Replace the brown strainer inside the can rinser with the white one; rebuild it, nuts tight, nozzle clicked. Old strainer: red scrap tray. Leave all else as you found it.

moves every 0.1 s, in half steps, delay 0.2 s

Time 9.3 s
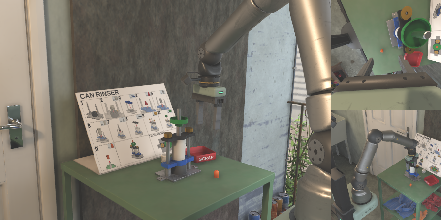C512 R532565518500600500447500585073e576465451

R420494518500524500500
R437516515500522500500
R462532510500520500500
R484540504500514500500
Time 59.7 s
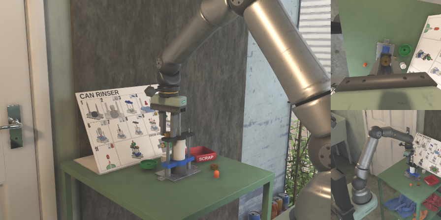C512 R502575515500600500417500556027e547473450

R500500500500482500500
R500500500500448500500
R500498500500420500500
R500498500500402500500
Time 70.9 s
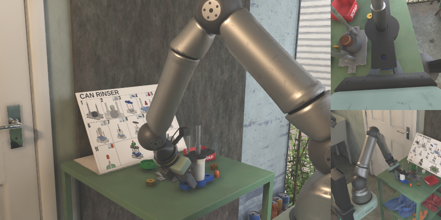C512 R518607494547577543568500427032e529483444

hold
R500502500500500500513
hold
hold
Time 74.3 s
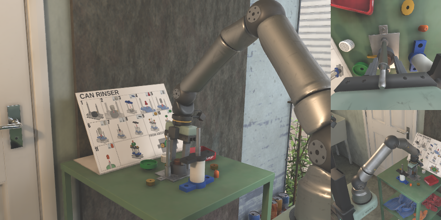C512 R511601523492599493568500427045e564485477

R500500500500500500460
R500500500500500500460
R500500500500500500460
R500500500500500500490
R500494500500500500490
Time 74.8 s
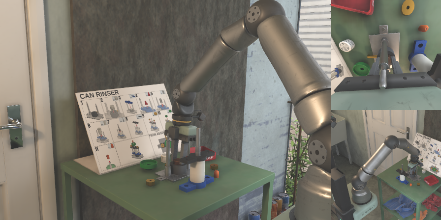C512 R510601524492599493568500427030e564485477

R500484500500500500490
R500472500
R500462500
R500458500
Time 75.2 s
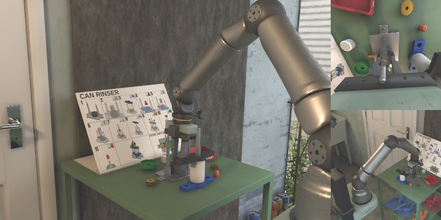C512 R511599523493599493568500427029e564484477

R500458500
R497458510
R492456527
R485466550
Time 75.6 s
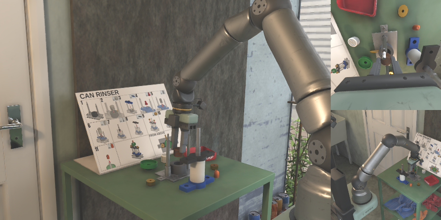C512 R510589524492599493568500427029e566480473

R478486575
R477504591
R485516594
R506520587
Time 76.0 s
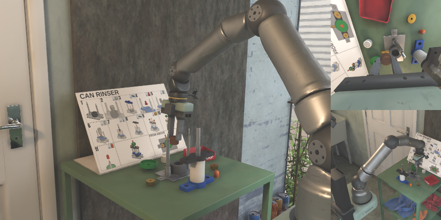C512 R507584537493599492568500427029e564484477

R534520577
R559520561
R577518543
R578516531
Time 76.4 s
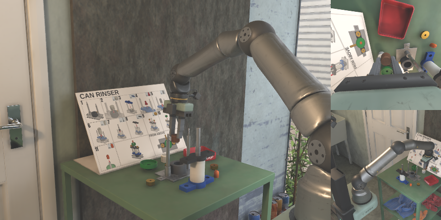C512 R513588556493599492568500427029e564499490

R572516523
R558520515
R543524511
R527522508
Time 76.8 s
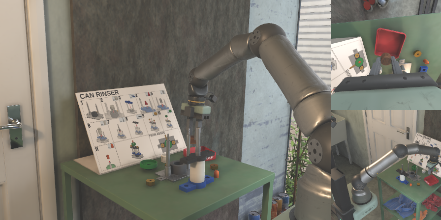C512 R527592562492599493568500427029e570499492

R510518503
R502510501
hold
hold
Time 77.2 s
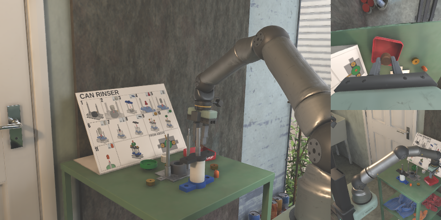C512 R532596563492599493568500427029e573501493

R498500499
hold
hold
R500504500
R500510500
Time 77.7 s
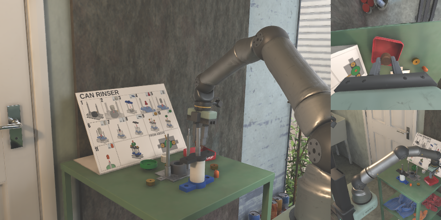C512 R532596563492599493568500427029e573501493

R502522501
R502534501
R500538500
R499532502
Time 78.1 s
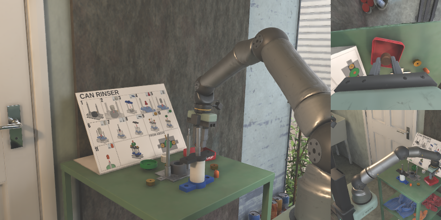C512 R532600563492599493568500427029e573502494

R500516500
hold
R500500500
hold
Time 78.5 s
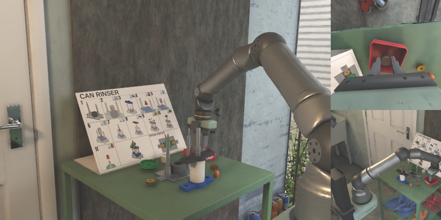C512 R532605563492599493568500427029e573505496

R500500500500500500515
hold
hold
hold
hold
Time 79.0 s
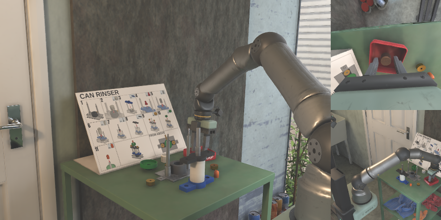C512 R532605563492599493568500427044e573505496

R500496500
R500490500
R500478500
R496470499
R479470494
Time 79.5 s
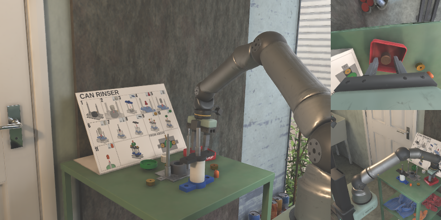C512 R532603563492599493568500427044e573504495

R455474485
R426480474
R408486467
R402494465
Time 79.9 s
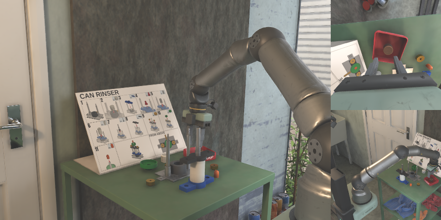C512 R525597561492599493568500427044e571502493

R408500467
R426508474
R449514483
R476516491
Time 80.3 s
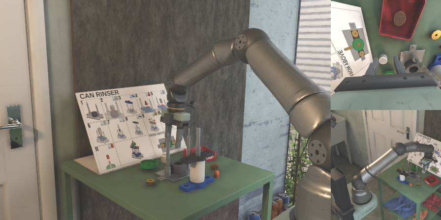C512 R502597553493599493568500427044e558503490

R492516498
R502510501
hold
hold
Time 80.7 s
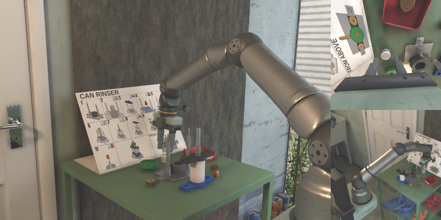C512 R499600552493599493568500427044e555505491

R500500500
hold
R500502500
R499508502
R499516502
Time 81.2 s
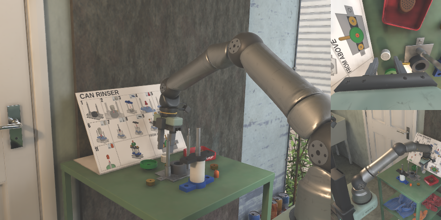C512 R499600552492599493568500427044e556505491

R502524501
R502524501
R500522500
R500514500
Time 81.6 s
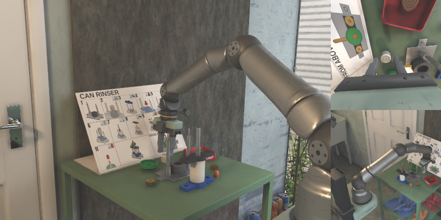C512 R500604552492599493568500427044e555508492

R500504500
hold
hold
R500500500500500500482
hold
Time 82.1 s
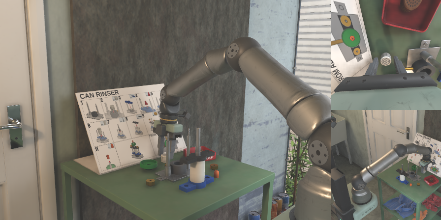C512 R499606552492599493568500427044e555508492

hold
hold
R500498500
R500484500500500500495
R501468498
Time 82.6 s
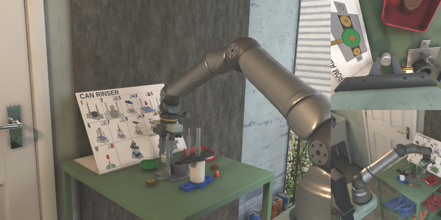C512 R500606552492599493568500427030e555508492

R502452492
R505442485
R513442469
R520452454
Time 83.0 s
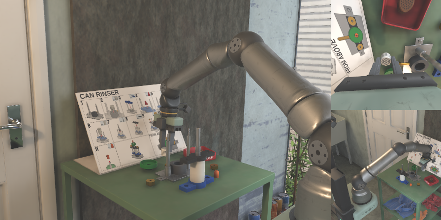C512 R500598551492599493568500427030e556505491

R521466442
R524480434
R527490431
R528496433
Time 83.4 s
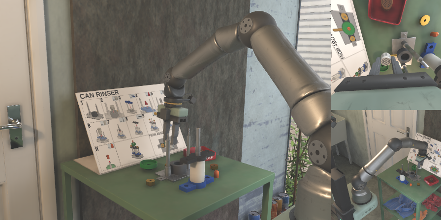C512 R505588538492599493568500427030e562489481

R524506440
R519516451
R510526472
R503532490
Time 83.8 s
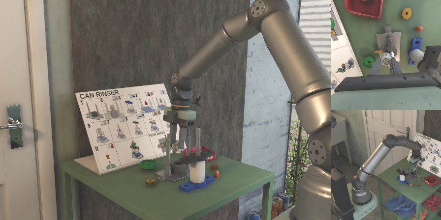C512 R510590525492599493568500427030e566481474

R500522500
hold
R500500500
hold
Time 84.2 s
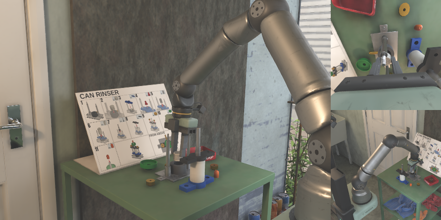C512 R510594523492599493568500427030e565482475

hold
R501504502
R501510502
R499518502
R500524500
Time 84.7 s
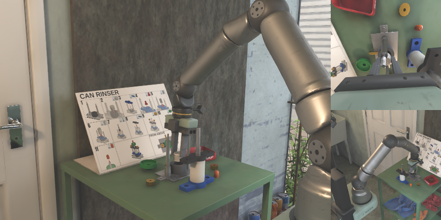C512 R510595524492599493568500427030e565482475

R500526500
R500524500
R498518499
hold
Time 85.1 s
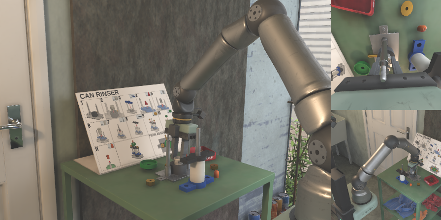C512 R511600524492599493568500427030e564484477

hold
R500504500500498500515
hold
hold
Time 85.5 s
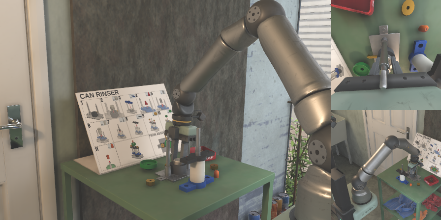C512 R511601524493599493569500427045e564485478

hold
R500496500
R500488500
R498472499
R498452499
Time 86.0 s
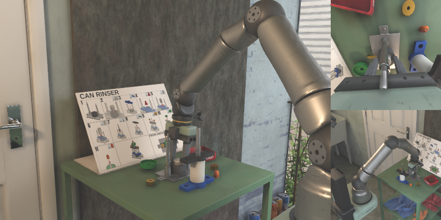C512 R511600524493599493569500427045e564485478

R500434500502500499500
R502418499506502495500
R501408490510502488500
R498408479516500482500
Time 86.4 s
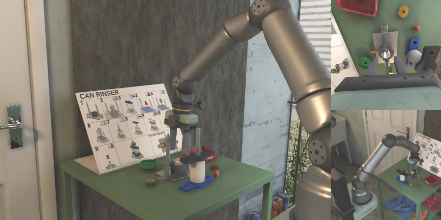C512 R511589524493600494569500427045e566481473

R493424458521500477500
R488450434521500477500
R484482420521500477500
R483510416522500475500
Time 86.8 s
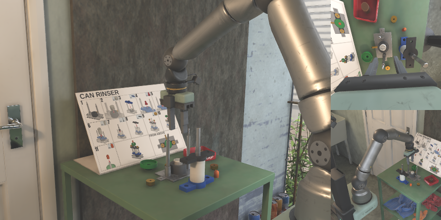C512 R510570516507599508568501427045e564471459

R484528418522500475500
R486540421519500477500
R490552426519500478500
R497562432521500477500
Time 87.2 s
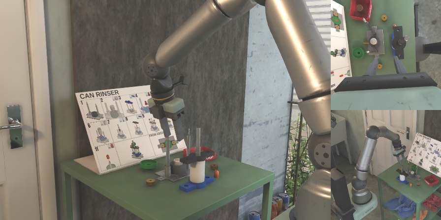C512 R506574496527593525568500427045e555468445

R508566450521500477500
R518570474519500478500
R524564495515500484500
R524550509512500489500
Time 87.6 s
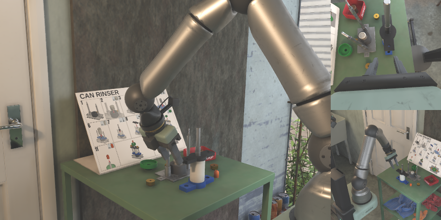C512 R506587485540583538569500427045e544472443

R521534514506500493500
R513520512503500497500
R507510506
hold
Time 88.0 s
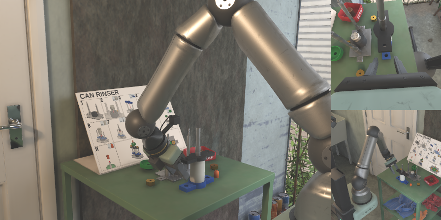C512 R511597487547577544569500427045e535478445

hold
R500500500
hold
R501504502
R507510506
R513520512
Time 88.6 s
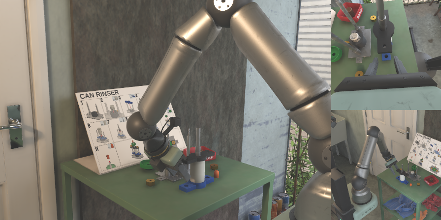C512 R512598488547577544569500427045e534479446

R520532518
R522536519
R520530516
R514524515
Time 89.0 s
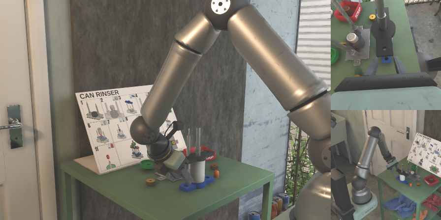C512 R515602490547577544569500427045e533481448

R509516511
R507510506
hold
hold
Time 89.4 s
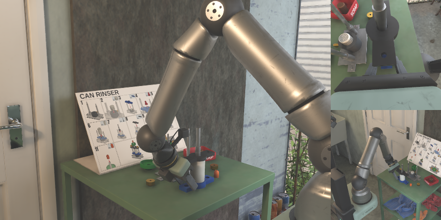C512 R518608493547577544569500427045e531484450

hold
R498500499500500500479
hold
R500500500
hold
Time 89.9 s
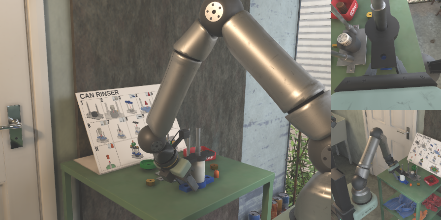C512 R518608494547577544569500427032e531484451

R500492500
R500476500
R500454500500500500490
R499430502
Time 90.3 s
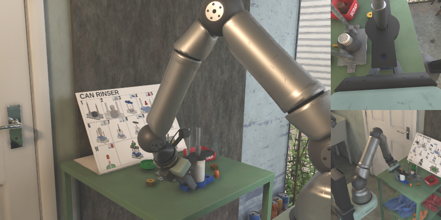C512 R518606494546577544569500427032e533483450

R496418505
R492412512
R487416521
R485422529
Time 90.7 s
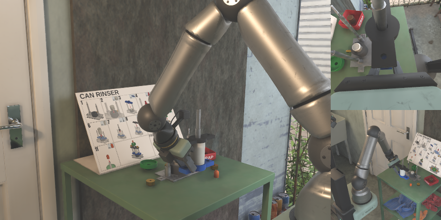C512 R517589495546577544569500427032e542474445

R479432536
R475442543
R471450548
R470458554
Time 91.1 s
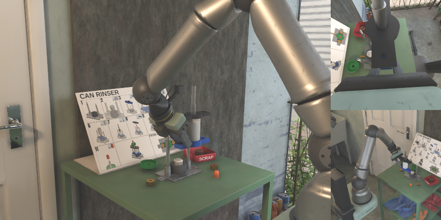C512 R514575501546577544569500427032e547471444

R470466554
R471474548
R479486537
R486498525
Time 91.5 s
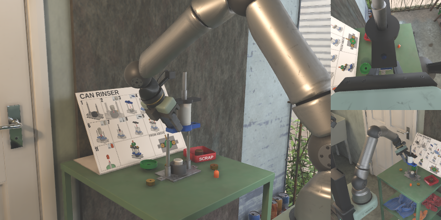C512 R507567513547577543569500427032e546473447

R492506512
R497512503
R500512500
hold
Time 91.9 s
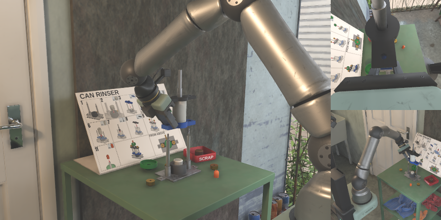C512 R504567518546577544569500427032e543476450

hold
hold
R500504500
R500510500
R500520500
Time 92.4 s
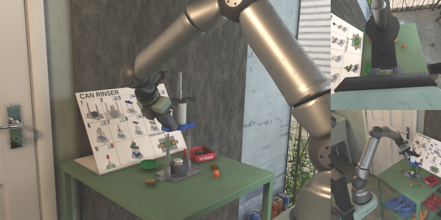C512 R504569518546577544569500427032e543476451

R500528500
R500528500
R500522500
R500516500
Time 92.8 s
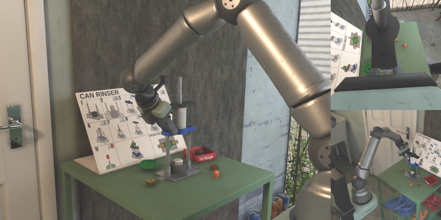C512 R504573518546577544569500427032e541478452

R500514500e497508510
hold
hold
hold
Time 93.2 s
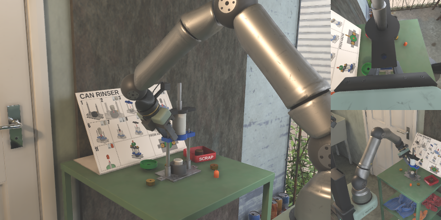C512 R504578518546577544569500427032e540480454

hold
R500504500
R500510500
R498522499
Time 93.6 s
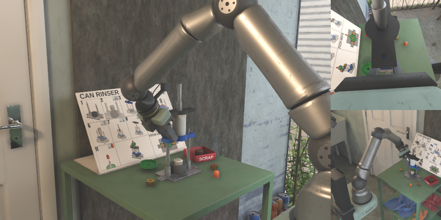C512 R504578518546577544569500427032e540480454

R498532499
R500542500
R500548500
R498542499
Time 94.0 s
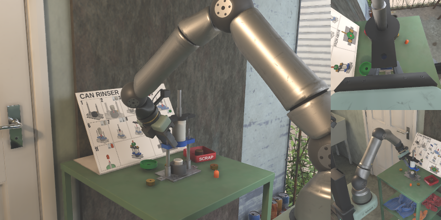C512 R504584518546577544569500427032e538482455

R500534500
R499530502502498499500
R500532500
R498528499
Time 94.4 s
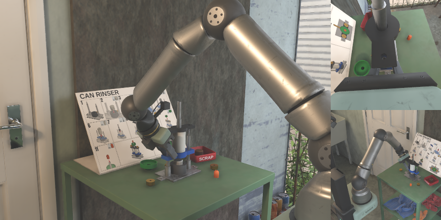C512 R504593518546577544569500427032e534486458

R500522500
R500510500
hold
hold
